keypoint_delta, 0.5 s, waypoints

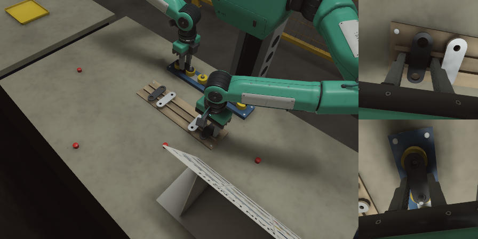R 39 689 807, -2 100 0, 68 1 74, 29. L 122 715 501, 1 100 1, -74 0 67, 41. Base. Camera 742, 2 80 60, 100 -2 0

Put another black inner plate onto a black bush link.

R500501499507499509492499494 L501501499515500485481500516 B500500500
